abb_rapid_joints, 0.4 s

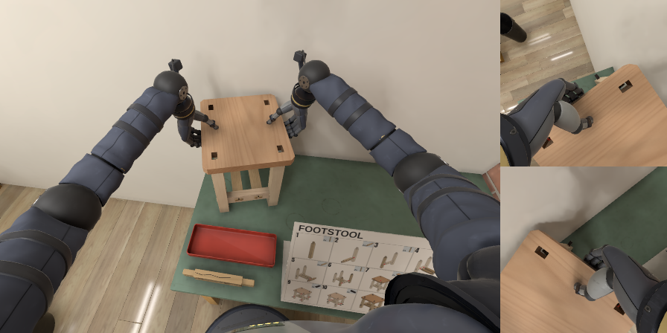R joints 48 34 -40 80 51 -87 121, 644 -227 319, 24 68 -69, 9 -73 -68, 37, tips 15 24 124, 21 81 125, 4 71 125, -12 71 121, -28 77 109. L joints 59 5 -52 61 43 -85 125, 663 -19 321, 11 -71 -70, -22 -70 68, 37, tips 15 -24 124, 21 -81 125, 3 -71 125, -12 -71 121, -27 -76 109. Torso joints 880. Base. Head -14 54. Camera 124 -18 842, 58 -14 -81, -24 -97 0
T_ROB_R: MoveAbsJ [48.3,34.2,-40.3,79.7,51.2,-87.2,120.8], vmax, fine, tool0;
T_ROB_R: g_MoveTo 37.3;
T_ROB_R: Set_thumb [15.2,24.1,123.9];
T_ROB_R: Set_index [20.7,81.4,125.0];
T_ROB_R: Set_middle [4.1,71.4,125.3];
T_ROB_R: Set_ring [-12.4,71.5,121.3];
T_ROB_R: Set_little [-28.3,76.9,109.3];
T_ROB_L: MoveAbsJ [59.2,4.9,-51.9,60.8,43.3,-85.3,125.2], vmax, fine, tool0;
T_ROB_L: g_MoveTo 36.8;
T_ROB_L: Set_thumb [14.6,-24.0,124.3];
T_ROB_L: Set_index [20.8,-80.5,125.3];
T_ROB_L: Set_middle [3.0,-71.0,125.3];
T_ROB_L: Set_ring [-12.3,-70.8,121.4];
T_ROB_L: Set_little [-27.4,-76.3,109.5];
Set_torso [880.2];
Set_base [0.0,0.0,0.0];
Set_head [-13.6,53.6];

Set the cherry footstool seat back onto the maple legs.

T_ROB_R: MoveAbsJ [48.4,33.7,-41.3,79.7,49.6,-87.6,121.4], vmax, fine, tool0;
T_ROB_R: g_MoveTo 22.2;
T_ROB_R: Set_thumb [15.8,40.8,119.9];
T_ROB_R: Set_index [21.1,71.7,124.7];
T_ROB_R: Set_middle [4.3,60.9,120.7];
T_ROB_R: Set_ring [-12.1,69.1,120.7];
T_ROB_R: Set_little [-28.4,75.3,109.3];
T_ROB_L: MoveAbsJ [58.9,4.6,-52.2,60.1,42.8,-84.7,125.1], vmax, fine, tool0;
T_ROB_L: g_MoveTo 22.0;
T_ROB_L: Set_thumb [13.3,-39.5,120.8];
T_ROB_L: Set_index [21.8,-70.5,124.3];
T_ROB_L: Set_middle [4.0,-60.9,120.3];
T_ROB_L: Set_ring [-12.6,-68.5,121.0];
T_ROB_L: Set_little [-28.4,-74.3,109.5];
